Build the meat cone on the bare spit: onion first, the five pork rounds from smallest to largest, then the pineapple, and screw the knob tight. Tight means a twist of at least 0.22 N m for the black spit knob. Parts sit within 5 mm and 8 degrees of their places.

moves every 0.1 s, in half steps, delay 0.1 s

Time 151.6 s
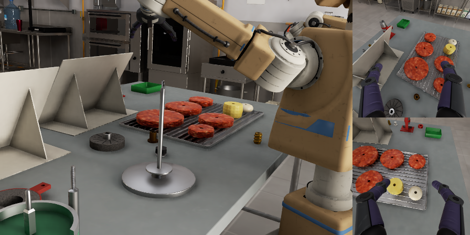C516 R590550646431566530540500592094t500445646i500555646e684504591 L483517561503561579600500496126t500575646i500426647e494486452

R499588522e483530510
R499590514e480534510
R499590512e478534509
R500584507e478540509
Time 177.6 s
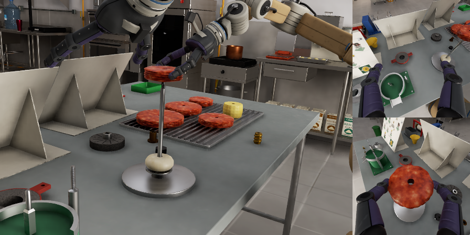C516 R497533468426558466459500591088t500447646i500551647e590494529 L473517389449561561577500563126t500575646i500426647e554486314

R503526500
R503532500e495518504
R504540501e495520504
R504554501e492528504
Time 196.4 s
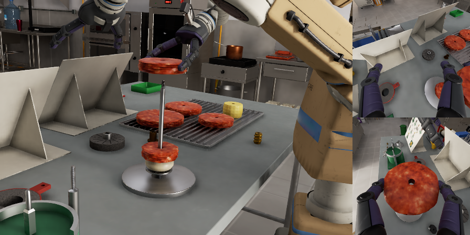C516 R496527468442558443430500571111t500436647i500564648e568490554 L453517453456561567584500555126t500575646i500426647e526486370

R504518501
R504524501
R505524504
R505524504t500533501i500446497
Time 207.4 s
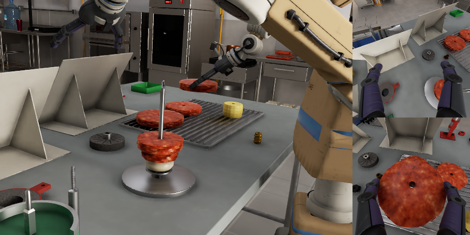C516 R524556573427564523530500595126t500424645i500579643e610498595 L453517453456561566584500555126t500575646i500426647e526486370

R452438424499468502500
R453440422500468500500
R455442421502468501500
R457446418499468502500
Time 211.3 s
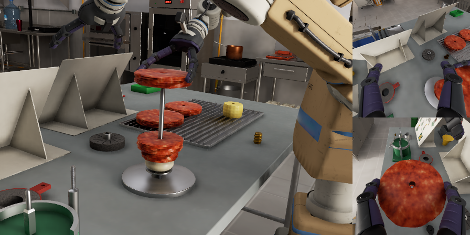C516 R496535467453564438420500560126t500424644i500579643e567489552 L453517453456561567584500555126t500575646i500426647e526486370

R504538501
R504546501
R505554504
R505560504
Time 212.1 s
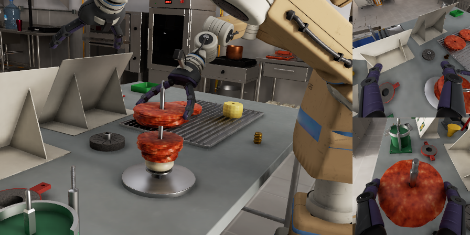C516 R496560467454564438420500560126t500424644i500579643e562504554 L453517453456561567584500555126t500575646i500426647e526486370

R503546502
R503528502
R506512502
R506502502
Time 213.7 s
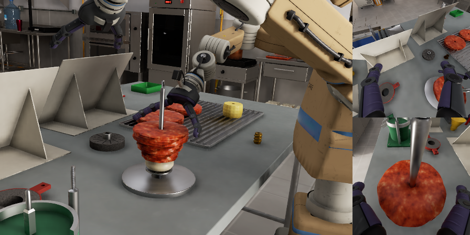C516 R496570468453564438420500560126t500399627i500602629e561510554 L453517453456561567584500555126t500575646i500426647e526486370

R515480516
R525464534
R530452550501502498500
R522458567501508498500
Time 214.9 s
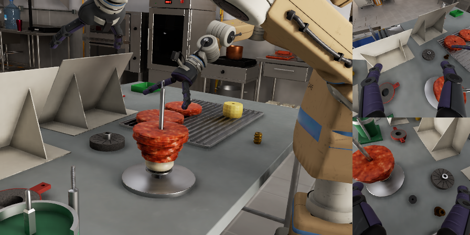C516 R493562510439567457442500582126t500398626i500603628e577503577 L453517453456561567584500555126t500575646i500426647e526486370

R475506599502528497500
R484506601502528497500
R493506602502528497500
R501504601502528497500
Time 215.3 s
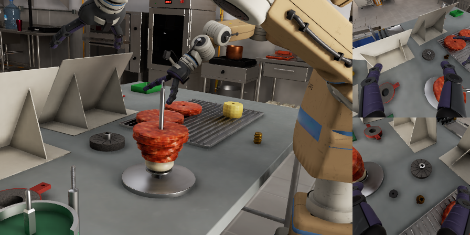C516 R487564533434569471460500592126t500398626i500603628e580503581 L453517453456561567584500555126t500575646i500426647e526486370

R506502605502528497500
R509502602502528497500
R507504600502528497500
R507504600501528496500
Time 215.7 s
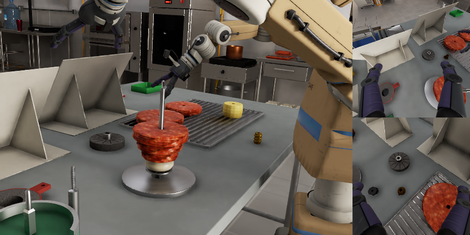C516 R487566556431571486481500598126t500398626i500603628e586504586 L453517453456561566584500555126t500575646i500426647e526486370

R509504602501528496500
R515506604501528496500
R521508598501528496500
R528512596502528497500
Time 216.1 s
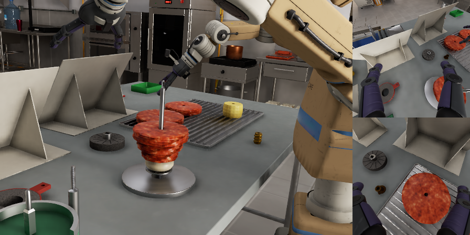C516 R489567579432574501501500600126t500398626i500603628e590505589 L453517453456561566584500555126t500575646i500426647e526486370

R535514596502528497500
R540516593500528497500
R540518593500528497500e514504508
R541518596500528497500e508506506
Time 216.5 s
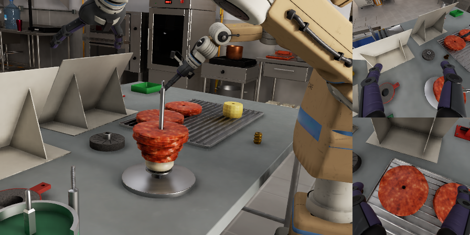C516 R495571601436575515522500598126t500398626i500603628e595507592 L453517453456561566584500555126t500575646i500426647e526486370

R539514592500528497500
R541520591501528496500
R542526587501528496500
R544532578500526497500
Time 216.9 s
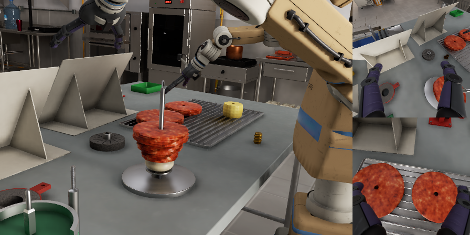C516 R504576622442577527542500591126t500398626i500603628e598509594 L453517453456561566584500555126t500575646i500426647e526486370

R544536571500526497500
R536530552500520497500
R523518530498512499500
R512508514500506500500
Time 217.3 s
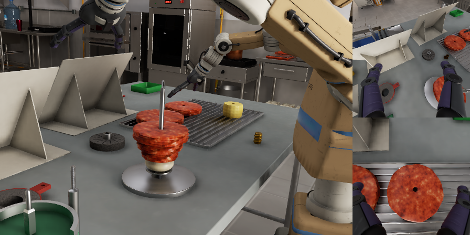C516 R513584639450579536558500581126t500398626i500603628e599514595 L453517453456561566584500555126t500575646i500426647e526486370

hold
hold
hold
hold
hold
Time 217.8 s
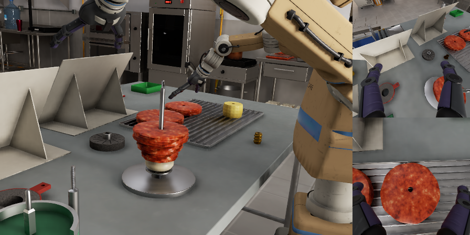C516 R514585640451579537559500580126t500398626i500603628e599514595 L453517453456561566584500555126t500575646i500426647e526486370

R502494494
R502494491
hold
hold
R501504498
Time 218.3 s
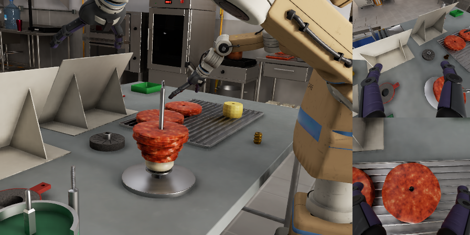C516 R514585639451579537559500580126t500398626i500603628e599514595 L453517453456561566584500555126t500575646i500426647e526486370

R501514498
R501526496
R502536494
R501540496
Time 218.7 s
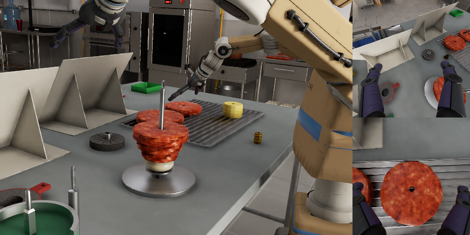C516 R514589639451579537559500580126t500398626i500603628e598516595 L453517453456561566584500555126t500575646i500426647e526486370

R502536497
R504524498
R501514498
R502506497
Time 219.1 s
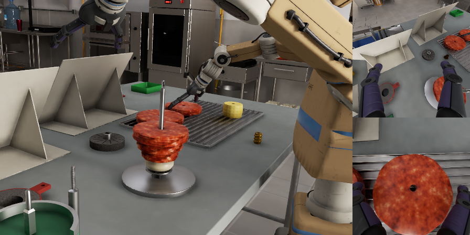C516 R513597639451579537560500580126t500398626i500603628e597520595 L453517453456561566584500555126t500575646i500426647e526486370

R502498497
hold
hold
R503496500
R503496500499500502500
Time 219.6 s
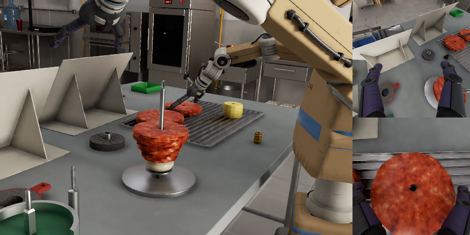C516 R513598639451579537559500580126t500398626i500603628e597521594 L453517453456561566584500555126t500575646i500426647e526486370

R503496500
R502496501
R503496500
hold
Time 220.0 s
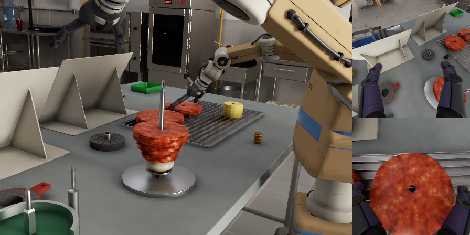C516 R513598640450579536559501580126t500398626i500603628e597521594 L453517453456561566584500555126t500575646i500426647e526486370

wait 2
Rt500512510i500487508
hold
Rt500512509i500488507
Rt500502501i500501499
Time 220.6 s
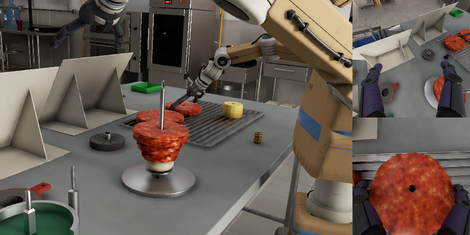C516 R513598640450579536559500580126t500407634i500594634e597521595 L453517453456561566584500555126t500575646i500426647e526486370

Rt500506503i500491506
Rt500517508i500473513
Rt500528510i500454515
Rt500526510
Rt500530511i500451513
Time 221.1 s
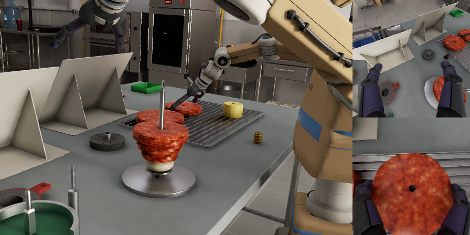C516 R514598640450579536559500580126t500413637i500591636e597521595 L453517453456561566584500555126t500575646i500426647e526486370

Ri500451513
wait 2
R501488498
R501474496
R494450488502498501500
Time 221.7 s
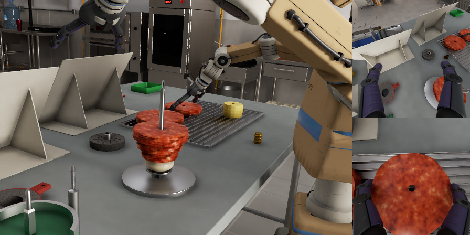C516 R514597640451579536559500581126t500413638i500590636e597521595 L453517454456561566584500555126t500575646i500426647e526487371

R490430477502494501500
R480416460500488500500
R469416444500484500500
R459422432500480500500
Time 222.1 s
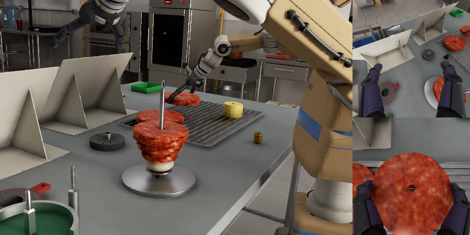C516 R510583634448579533554500584126t500413638i500590636e598514595 L453517453456561566584500555126t500575646i500426647e526486370

R452428424500476500500
R449430419500474500500
R451432418500474500500
R457432415500476500500
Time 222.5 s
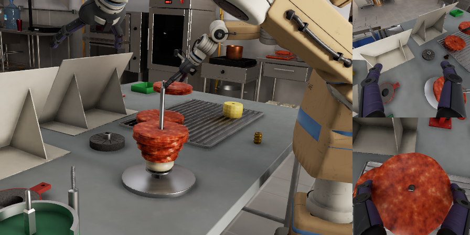C516 R499569617443579523538500593126t500413638i500589636e594507591 L453517453456561566584500555126t500575646i500426647e526486370

R462436411500476500500
R465440406500474500500
R469444404498474499500
R472446404498474499500
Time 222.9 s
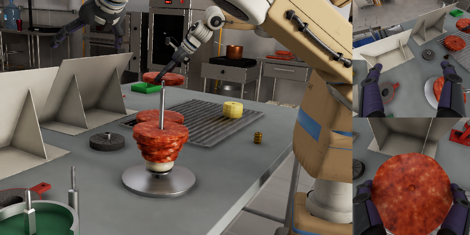C516 R490557598439578512520500598126t500412638i500589636e588500586 L453517453456561566584500555126t500575646i500426647e526486370

R473446400500474500500
R475448401500476500500
R475448401500476500500
R476450402500474500500
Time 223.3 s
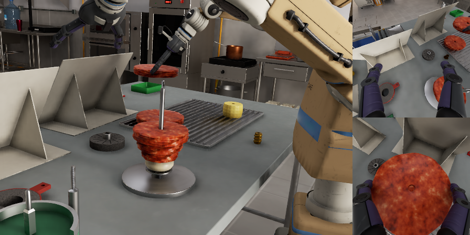C516 R483546576438579500501500600126t500412638i500589636e583494578 L453517453456561566584500555126t500575646i500426647e526486370

R479452402500474500500
R486456399500476500500
R493460397500476500500
R501466396499474502500
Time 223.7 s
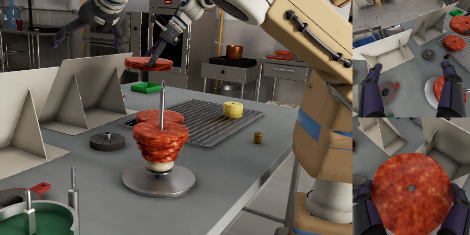C516 R478537553440579489481500598126t500412638i500589636e577488568 L453517453456561566584500555126t500575646i500426647e526486370

R507472395497474500500
R509474394498476499500
R511474393500476500500
R512474391500474500500
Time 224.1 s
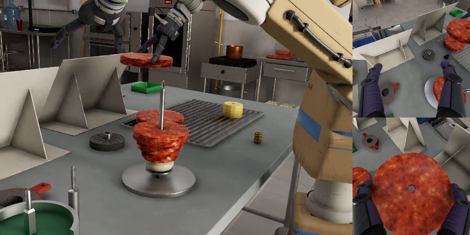C516 R478532530443579477463500593126t500412638i500589636e573485559 L453517453456561566584500555126t500575646i500426647e526486370

R515476391500474500500
R518478393500474500500
R521480393500474500500
R527484395497476500500
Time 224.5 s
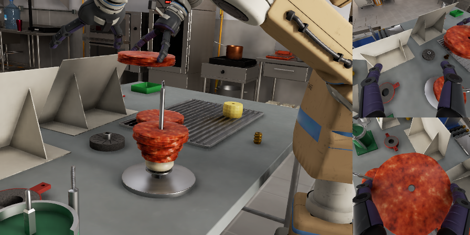C516 R481528505448579467445500584126t500412638i500589636e571482549 L453517453456561566584500555126t500575646i500426647e526486370

R534490398497476500500e496490459
R539494402500474500500e498490459
R542496404500474500500e494496458
R541498413500478500500e494502461
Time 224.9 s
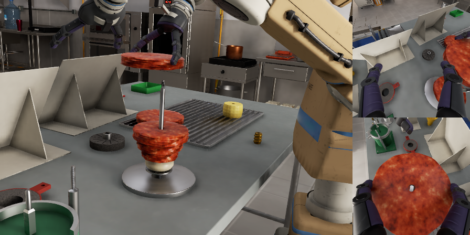C516 R488527481456579457431500572126t500412638i500589636e570479539 L453517453456561567584500555126t500575646i500426647e526486370

R534496428500482500500e495502464
R524496451498488499500e495504474
R517494470497492500500e496504482
R510496490500496500500e499506492
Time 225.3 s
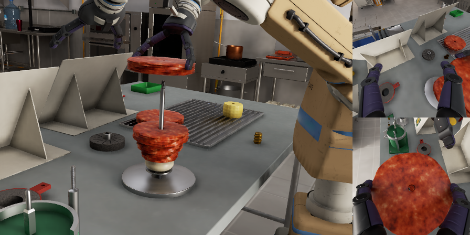C516 R494527467461579452423500564126t500412638i500589636e569479532 L453517453456561567584500555126t500575646i500426647e526486370

Re499502492
hold
hold
hold
R505494504
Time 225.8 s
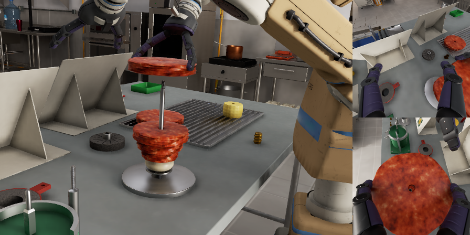C516 R494528466462579452422500562126t500412638i500589636e569479532 L453517453456561567584500555126t500575646i500426647e526486370

R508496503
R510500503
R510508503
R508514503
R505518504
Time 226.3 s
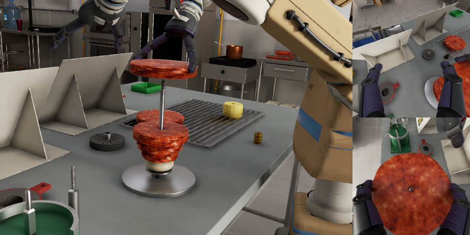C516 R495530466462579452422500562126t500412638i500589636e569479533 L453517453456561567584500555126t500575646i500426647e526486370

R505520504
R506522502
R506522502i500451513
R506522502
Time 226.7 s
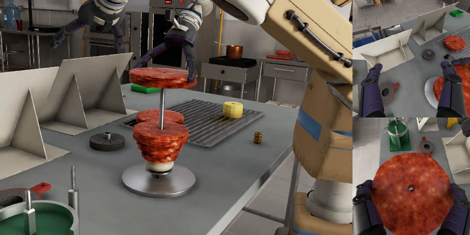C516 R495535466462579452422500563126t500412638i500589636e567482535 L453517453456561567584500555126t500575646i500426647e526486370

R505524504
R503528502
R503532502
R506534502
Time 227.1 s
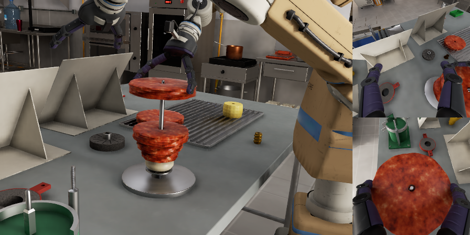C516 R495542466462579452422500563126t500412638i500589636e566485536 L453517453456561567584500555126t500575646i500426647e526486370

R506536502
R505536504
R503538502
R504538501
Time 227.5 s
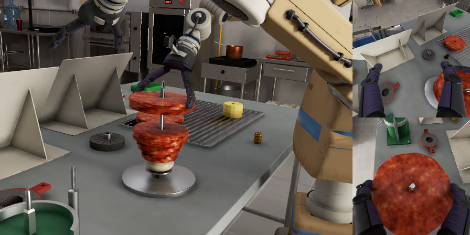C516 R495552466462579452422500563126t500412638i500589636e563490538 L453517453456561567584500555126t500575646i500426647e526486370

R506536502
R506536502
R503530502
R504522501
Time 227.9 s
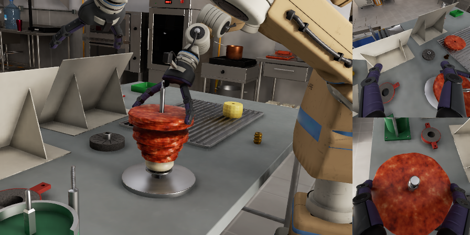C516 R495561466462579452422500563126t500412638i500589636e561495539 L453517453456561567584500555126t500575646i500426647e526486370

R506512502
R506504502
hold
hold
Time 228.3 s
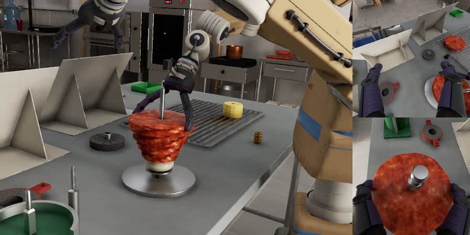C516 R495564466462579452422500563126t500412638i500589636e560497539 L453517453456561567584500555126t500575646i500426647e526486370

hold
R503494502
hold
R505494506
hold
R504494505
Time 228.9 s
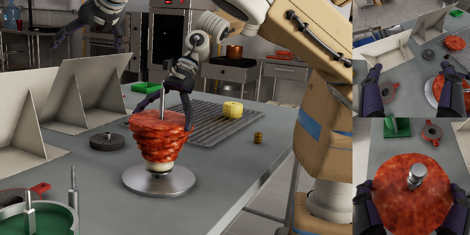C516 R495564466462579452422500563126t500412638i500589636e560497540 L453517453456561567584500555126t500575646i500426647e526486370

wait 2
R503498502t500519508i500468511
Rt500504502i500493504
Rt500499499i500501499
Rt500497498i500504498
Rt500493494i500507496
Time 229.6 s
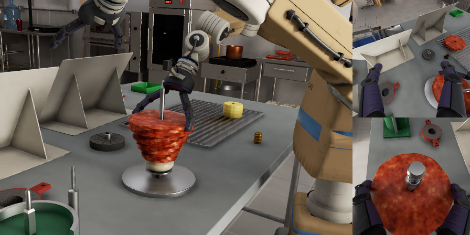C516 R495565466462579452422500563126t500410636i500591635e560497540 L453517453456561567584500555126t500575646i500426647e526486370

Rt500487488i500512492
Rt500490491i500509494
Rt500495496i500504497
hold
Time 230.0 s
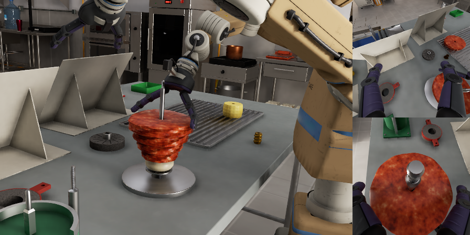C516 R495565467462579452422500563126t500399627i500602629e560497540 L453517453456561567584500555126t500575646i500426647e526486370

R506494505t500499499
R510488510
R516478519
R526466529
R532460534
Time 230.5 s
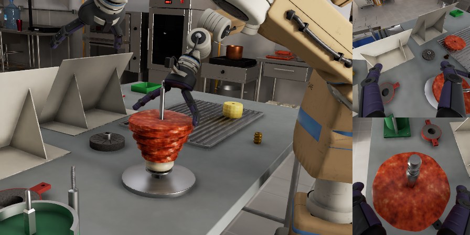C516 R496562469462579452422500563126t500399626i500601630e562496542 L453517453456561567584500555126t500575646i500426647e526486370

R532456537
R528464533
R520474520
R512484511
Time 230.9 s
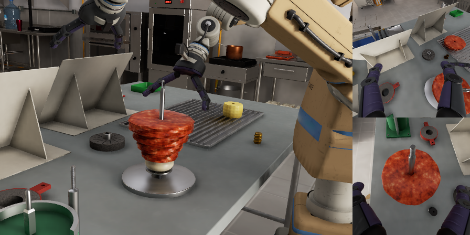C516 R502554476461579452422500563126t500399626i500601630e566490551 L453517453456561567584500555126t500575646i500426647e526486370

hold
hold
hold
Lt500497499i500508500
Lt500496501i500512501
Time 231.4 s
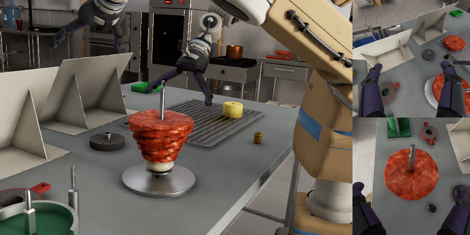C516 R503553477462579452422500563126t500399626i500601630e567489552 L453517453456561567584500555126t500575646i500426647e526486370

Lt500476507i500513501
Lt500472507i500514500
Lt500471505i500512499
Lt500466498
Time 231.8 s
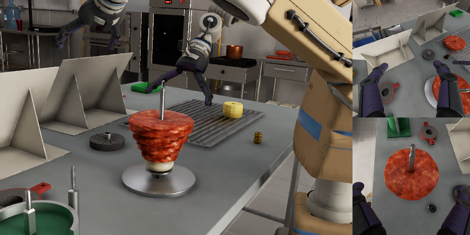C516 R503553477462579452422500563126t500399626i500601630e567489552 L453517453456561567584500555095t500553652i500441648e526486370

Lt500465494
Lt500466490
Lt500469485
Lt500471481
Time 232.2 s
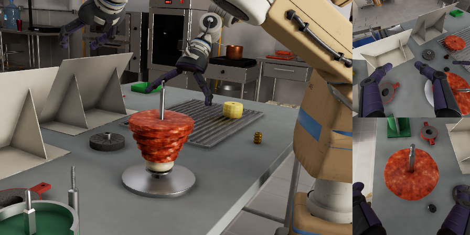C516 R503553477462579452422500563126t500399626i500601630e567489552 L453517453456561567584500555045t500510647i500449647e526486370

Lt500474478
Lt500481477
Lt500489482
Lt500496484
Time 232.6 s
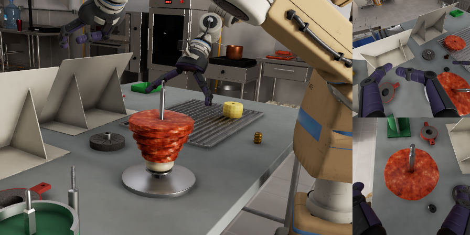C516 R503553477462579452422500563126t500399626i500601630e567489552 L453517453456561567584500555009t500475621i500449647e526486370

L505496504t500500496
L504496505t500501497
Lt500502497
Lt500501497
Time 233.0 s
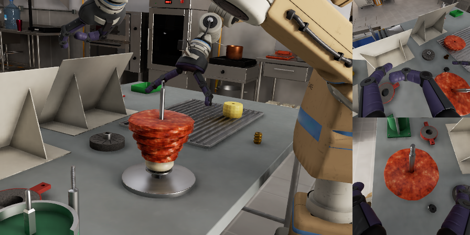C516 R503553477462579452422500563126t500399626i500601630e567489552 L453517453456561567584500555006t500472609i500449647e526486371

Lt500500496
Lt500500495
Rt500508509i500489509
Rt500519515i500477516
Rt500519514i500471515
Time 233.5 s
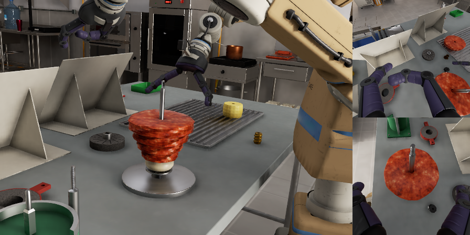C516 R503553477462579452422500563126t500400629i500599631e567489552 L453517453456561567584500555007t500472601i500449647e526486371

Rt500516510i500476510
Rt500526512i500483505 Lt500500501
Rt500527511i500484502 Lt500499502
Rt500528508i500485500
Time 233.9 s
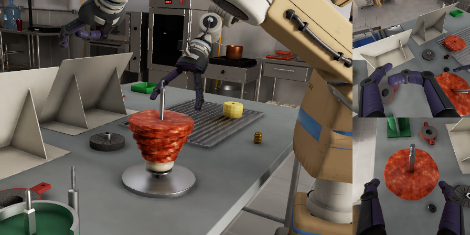C516 R503553477462579452422500563126t500426646i500569647e567489552 L453517453456561567584500555007t500473601i500449647e526486371

Rt500533503i500487499 Lt500499502
Rt500536499 Lt500499502
Rt500536494 Lt500500502
Rt500534489
